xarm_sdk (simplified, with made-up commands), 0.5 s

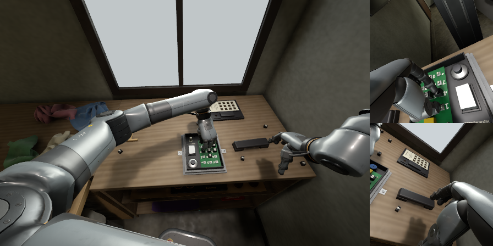R 437 -249 194, 0 0 -100, 100 0 0, 96, tips 17 -13 122, 29 106 123, 6 107 125, -18 107 121. L 515 5 65, 1 0 -100, 83 56 1, 7, tips 16 -30 123, 25 -63 125, 6 -43 75, -13 -40 66. Base. Head 11 48. Camera 127 17 642, 65 13 -75, 20 -98 0
right.set_servo_cartesian([436.7, -249.0, 194.2, -180.0, 0.0, 90.0])
right.set_gripper_position(850)
right.move_thumb(16.9, -12.7, 121.9)
right.move_index(29.1, 106.0, 123.5)
right.move_middle(5.6, 107.0, 124.6)
right.move_ring(-18.0, 106.8, 121.1)
left.set_servo_cartesian([515.3, 5.5, 64.7, 179.7, 0.0, 123.9])
left.set_gripper_position(60)
left.move_thumb(16.2, -29.9, 123.4)
left.move_index(24.9, -62.9, 125.1)
left.move_middle(5.6, -43.4, 74.8)
left.move_ring(-13.1, -40.0, 66.4)
base.move(0.0, 0.0, 0.0)
head.move(11.5, 48.3)

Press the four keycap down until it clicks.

right.set_servo_cartesian([436.9, -249.8, 193.9, -180.0, 0.0, 90.0])
left.set_servo_cartesian([515.1, 4.2, 51.9, 179.9, 0.2, 124.1])
left.set_gripper_position(62)
left.move_thumb(16.3, -29.7, 123.5)
left.move_index(24.7, -62.7, 125.1)
left.move_middle(5.6, -43.4, 74.9)
left.move_ring(-13.1, -40.0, 66.5)
